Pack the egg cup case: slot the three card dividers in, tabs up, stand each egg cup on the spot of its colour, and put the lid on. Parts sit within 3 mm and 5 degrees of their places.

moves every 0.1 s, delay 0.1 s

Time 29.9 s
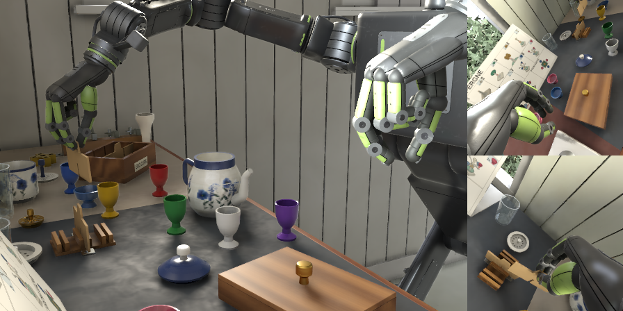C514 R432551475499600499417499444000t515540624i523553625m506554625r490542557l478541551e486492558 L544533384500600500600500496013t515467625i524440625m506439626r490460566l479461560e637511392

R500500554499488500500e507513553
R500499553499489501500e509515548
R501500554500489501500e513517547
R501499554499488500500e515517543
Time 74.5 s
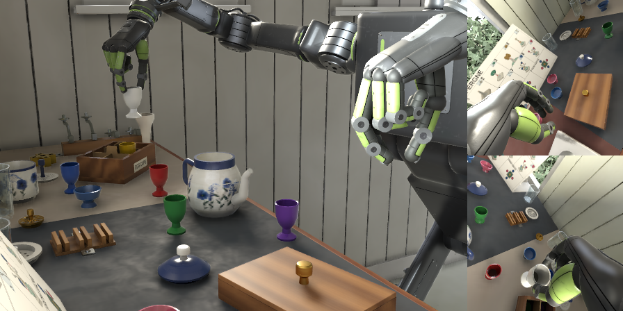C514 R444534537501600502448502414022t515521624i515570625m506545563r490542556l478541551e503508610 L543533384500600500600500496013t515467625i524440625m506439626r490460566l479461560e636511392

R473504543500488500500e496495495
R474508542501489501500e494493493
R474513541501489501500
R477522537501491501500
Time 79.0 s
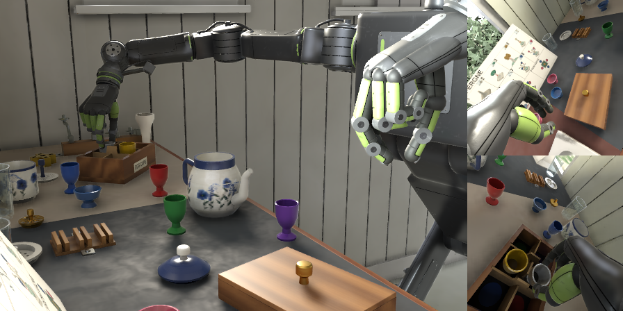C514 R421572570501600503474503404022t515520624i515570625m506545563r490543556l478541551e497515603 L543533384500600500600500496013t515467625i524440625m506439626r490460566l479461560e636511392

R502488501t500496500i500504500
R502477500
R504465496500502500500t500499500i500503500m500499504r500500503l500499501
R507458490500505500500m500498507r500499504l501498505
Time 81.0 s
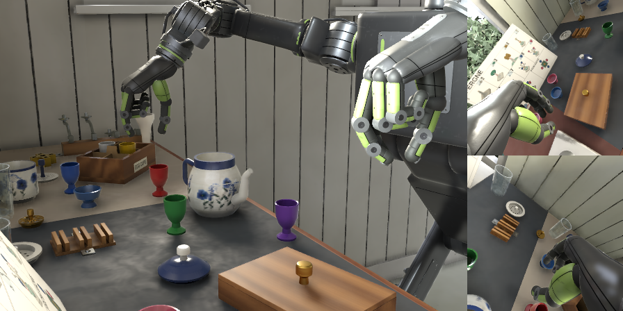C514 R459551499500600502406501466028t515517625i515576625m506543574r490540566l479539560e489497584 L544533384500600500600500496013t515467625i524440625m506439626r490460566l479461560e636511392

R526501453499518500500e493484434
R524505455500517500500e498488434
R520516463500514500500e500499444
R515527474499509500500e500509458
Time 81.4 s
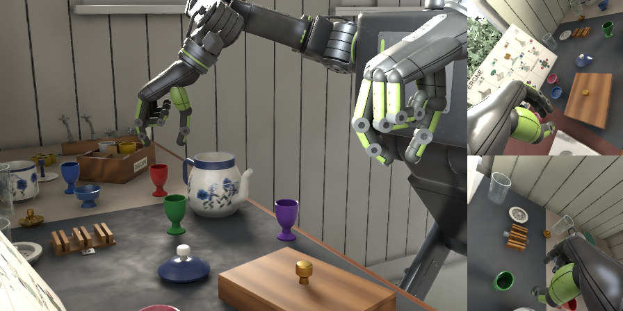C514 R470552479500600501400500492028t515517625i515576625m506543574r490540566l479539560e486491556 L544533384500600500600500496013t515467625i524440625m506439626r490460566l479461560e637511392

R508531487499505500500
R502527497
R499516502
R500505502
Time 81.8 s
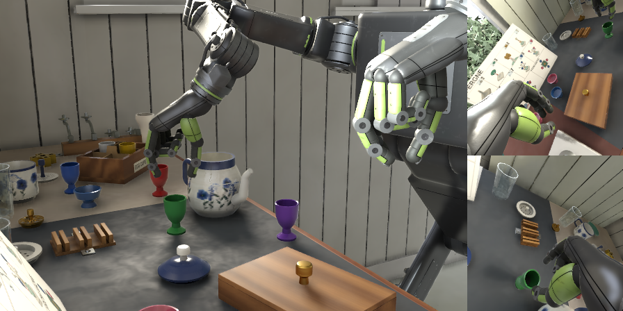C514 R474564471500600501400500501028t515517625i515576625m506543574r490540566l479539560e486496544 L544533384500600500600500496013t515467625i524440625m506439626r490460566l479461560e637511392

hold
hold
hold
hold
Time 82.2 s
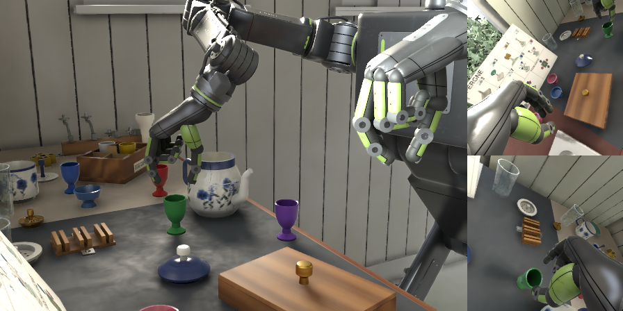C514 R474566471500600501400500501028t515517625i515576625m506543574r490540566l479539560e486497544 L544533384500600500600500496013t515467625i524440625m506439626r490460566l479461560e637511392

R499499502
R499499503
hold
R500499502
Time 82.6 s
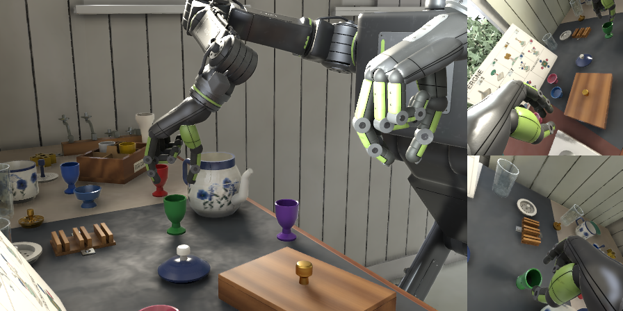C514 R474566472500600501400500501028t515517625i515576625m506543574r490540566l479539560e486497545 L544533384500600500600500496013t515467625i524440625m506439626r490460566l479461560e637511392

hold
hold
R500506502t500498500i500503500
R500514503
R500516503t500498500i500502500
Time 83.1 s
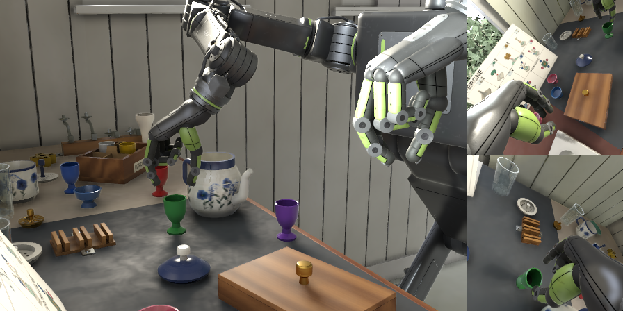C514 R474568472500600501400500501029t515516625i515578625m506543574r490540566l479539560e485497545 L544533384500600500600500496013t515467625i524440625m506439626r490460566l479461560e637511392

R500514502
R500510501
R500507501
R501504501
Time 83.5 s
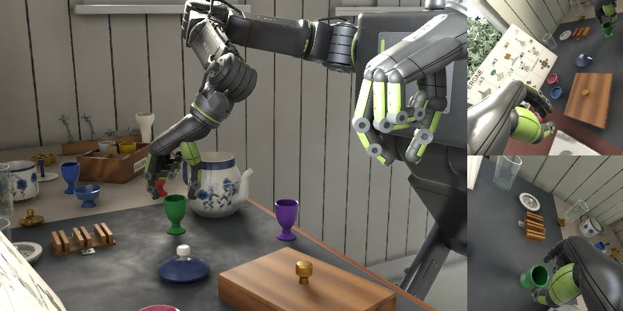C514 R474574472500600501400500501031t515515625i515579625m506543574r490540566l479539560e485501544 L544533384500600500600500496013t515467625i524440625m506439626r490460566l479461560e637511392

hold
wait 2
Rt500506500i500495500
hold
Rt500505500i500495500
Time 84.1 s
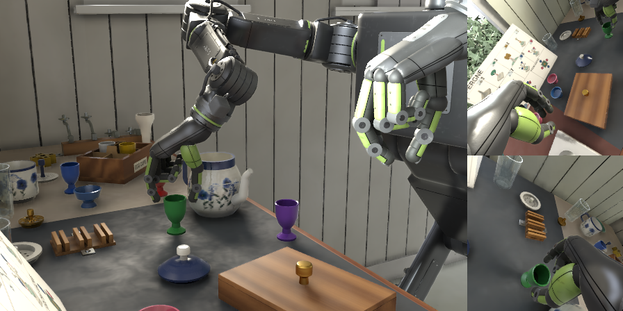C514 R474575472500600501400500501029t515516625i515578625m506543574r490540566l479539560e485501544 L544533384500600500600500496013t515467625i524440625m506439626r490460566l479461560e637511392

Rt500505500i500495500
Rt500500499i500499500
Rt500504499i500496499m500500499r500500499l500500499
Rt501509498i501491498m500500497r500500497l500500497
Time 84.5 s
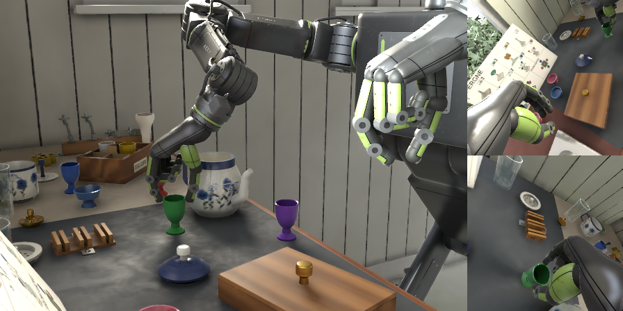C514 R474575472500600501400500501023t515520625i515574626m506543574r490540566l479539560e485501544 L544533384500600500600500496013t515467625i524440625m506439626r490460566l479461560e637511392

Ri501492499
R500497501m500500497r500500497l501500497
R500493501m500500497r500500497
R500487502i501492499m500500497r500500497l501501498
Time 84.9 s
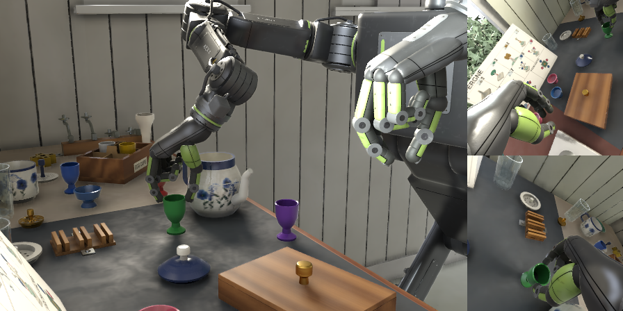C514 R474574472500600501400500501022t515522624i515573625m507543571r490540563l479539557e485501544 L544533384500600500600500496013t515467625i524440625m506439626r490460566l479461560e637511392

R501483502m500500497r500500497l500500498e502489502
R501481501
R501481501m500500497r500501497l500500498
R500486502
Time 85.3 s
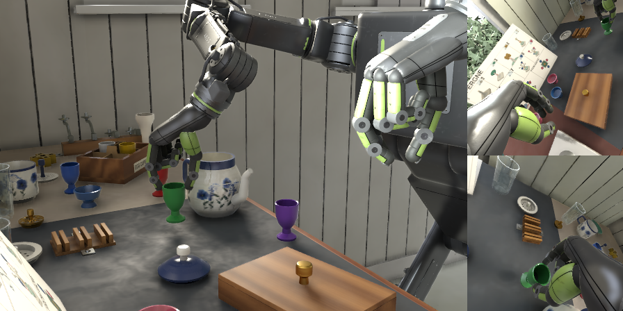C514 R474568472500600500400500501022t515522624i515572625m507543567r491540559l479539554e485497545 L544533384500600500600500496013t515467625i524440625m506439626r490460566l479461560e637511392

R500493501m500500497l500501498
R500498501m500501498r499501499
hold
hold
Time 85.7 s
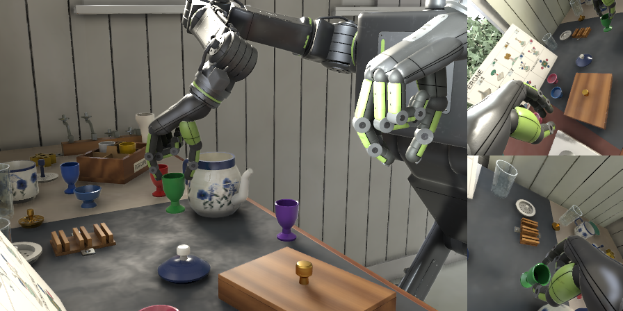C514 R474565472500600500400500501022t515522624i515572625m507544564r490541557l479540552e486496545 L544533384500600500600500496013t515467625i524440625m506439626r490460566l479461560e637511392

R501485501m500501499r500501499l500501499
R501471502
R499459504e505481507
R498454507e506478510
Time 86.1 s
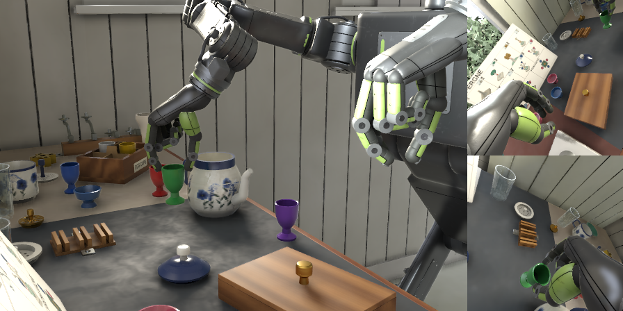C514 R474559472500600500400500501022t515522624i515572625m507545563r490542556l478541551e486494546 L544533384500600500600500496013t515467625i524440625m506439626r490460566l479461560e637511392

R494454514e506480517
R489458523
R484467532
R481477539
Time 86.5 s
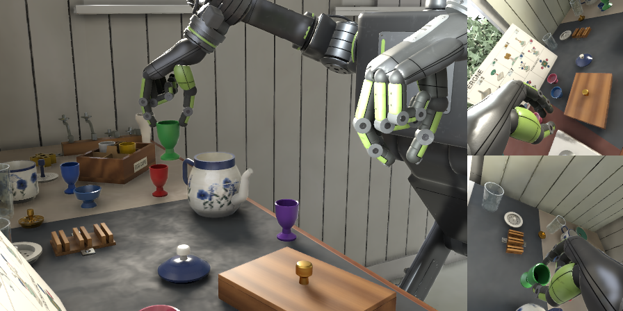C514 R471540478500600500400500501022t515522624i515572625m507545563r490542556l478541551e488485554 L544533384500600500600500496013t515467625i524440625m506439626r490460566l479461560e637511392

R479488544
R478495545e503510543
R478498545e506510542
R478499545e508511541
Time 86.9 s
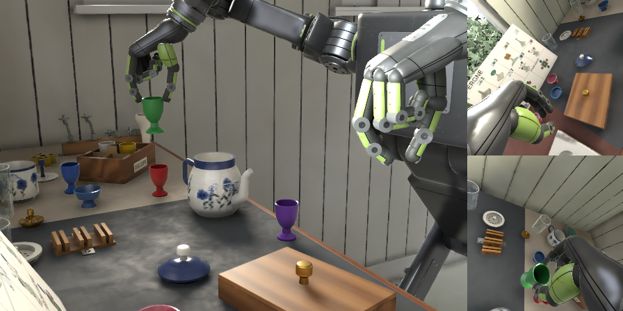C514 R462534495500600500400500501022t515522624i515572625m507545563r490542556l478541551e489488572 L544533384500600500600500496013t515467625i524440625m506439626r490460566l479461560e637511392

R478500545
R478500545
R478499545
R478499545
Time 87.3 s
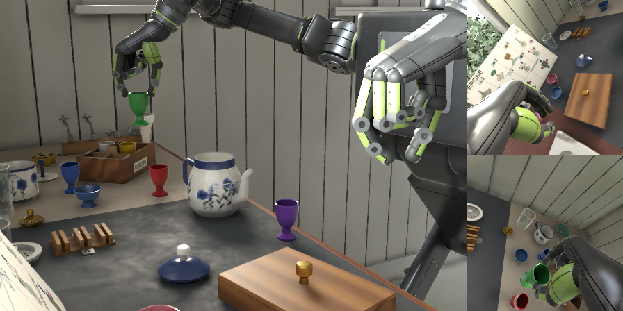C514 R452534514500600500400500501022t515522624i515572625m507545563r490542556l478541551e493494590 L544533384500600500600500496013t515467625i524440625m506439626r490460566l479461560e637511392

R478499545
R478499545
R479500545500500501500
R479503544
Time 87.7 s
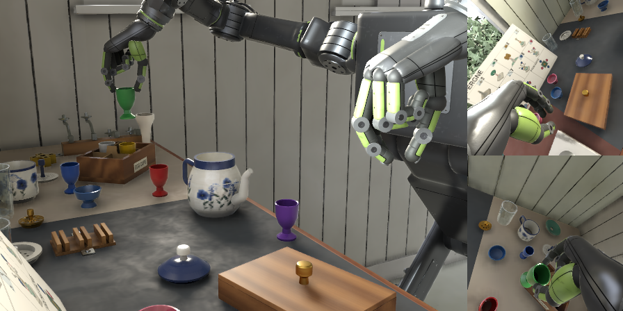C514 R441534534500600500400500501022t515522624i515572625m507545563r490542556l478541551e498502602 L544533384500600500600500496013t515467625i524440625m506439626r490460566l479461560e637511392

R479509543
R481515538
R488527525
R496536511
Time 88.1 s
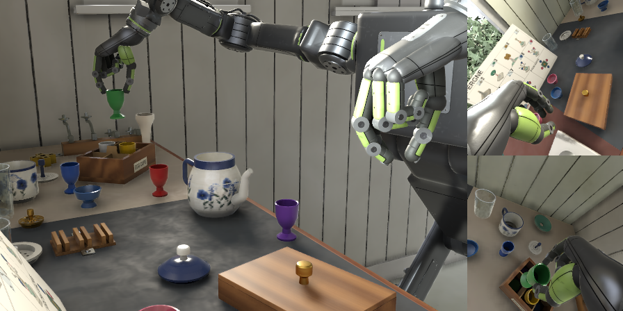C514 R432538552500600500400500501022t515522624i515572625m507545563r490542556l478541551e503509610 L543533384500600500600500496013t515467625i524440625m506439626r490460566l479461560e636511392

R500534503
R501525500
R501513500
hold
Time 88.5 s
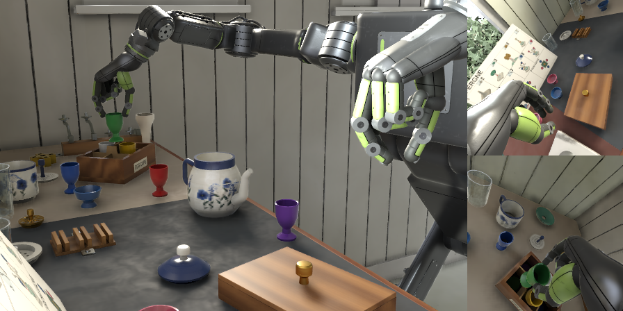C514 R430552555500600500400500501022t515522624i515572625m507545563r490542556l478541551e505513613 L543533384500600500600500496013t515467625i524440625m506439626r490460566l479461560e636511392

hold
hold
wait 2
R502498499
hold
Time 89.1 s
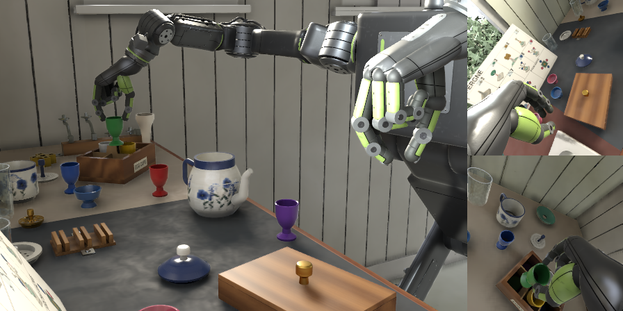C514 R430553555500600500400500501022t515522624i515572625m507545563r490542556l478541551e505513613 L543533384500600500600500496013t515467625i524440625m506439626r490460566l479461560e636511392

R502498499
hold
hold
R501502499500499501500
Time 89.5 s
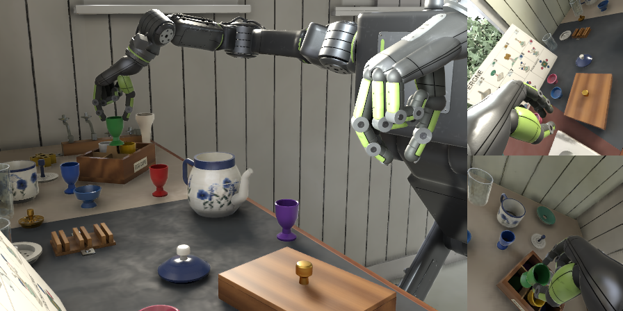C514 R430553555499600500400499501022t515522624i515572625m507545563r490542556l478541551e505513613 L543533384500600500600500496013t515467625i524440625m506439626r490460566l479461560e636511392

R501507498
R501516499500500501500
R501524500
R501528500
